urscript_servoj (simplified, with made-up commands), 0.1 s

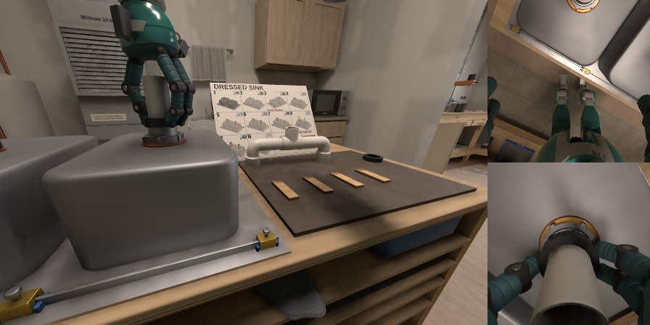R joints 105 64 -77 99 -76 90 33, 481 -178 175, 0 1 -100, -90 -43 -1, 47, tips 0 -33 146, 12 31 146, -12 31 146. L joints 122 46 -66 77 -68 110 -26, 468 72 350, 0 0 -100, 0 -100 0, 126, tips 0 75 145, 12 -74 147, -12 -74 147. Torso joints 467. Base. Head -46 20. Camera 173 -67 197, 65 -67 -34, -72 -70 0
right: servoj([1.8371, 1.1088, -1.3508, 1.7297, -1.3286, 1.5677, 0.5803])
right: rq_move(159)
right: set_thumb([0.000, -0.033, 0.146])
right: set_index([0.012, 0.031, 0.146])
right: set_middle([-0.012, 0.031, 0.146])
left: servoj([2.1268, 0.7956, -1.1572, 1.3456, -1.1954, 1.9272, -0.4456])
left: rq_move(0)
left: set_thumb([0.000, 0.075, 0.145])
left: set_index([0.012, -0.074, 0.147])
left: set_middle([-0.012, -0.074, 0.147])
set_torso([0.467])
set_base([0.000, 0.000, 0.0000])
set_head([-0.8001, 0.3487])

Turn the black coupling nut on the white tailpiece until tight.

right: servoj([1.8497, 1.1144, -1.3735, 1.7337, -1.3154, 1.5502, 1.0648])
right: rq_move(189)
right: set_thumb([0.000, -0.022, 0.143])
right: set_index([0.012, 0.022, 0.145])
right: set_middle([-0.012, 0.024, 0.145])
left: servoj([2.1245, 0.7955, -1.1579, 1.3468, -1.1955, 1.9258, -0.4454])
set_base([0.000, 0.000, -0.0001])
